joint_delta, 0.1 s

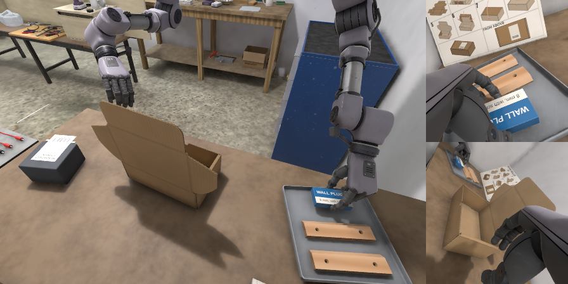R joints -13 6 116 48 -70 -69, 399 -166 175, 29 15 -94, 39 88 26, 41, tips 15 19 125, 23 75 126, 5 75 125, -13 75 122, -34 75 109. L joints -17 33 77 41 -21 17, 357 511 41, 13 -22 -97, -92 -40 -3, 29, tips 13 -16 124, 23 -76 126, 5 -44 64, -12 -41 57, -27 -39 52. Torso joints 705. Base. Camera 802 357 561, -65 -32 -69, -45 89 1

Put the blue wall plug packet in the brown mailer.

R500500500500500500499t500500500i500500500m500500500r500500500l500499500 L475517543466490558486t504486498i499514497m500499499r500500500l500500499 B500500500
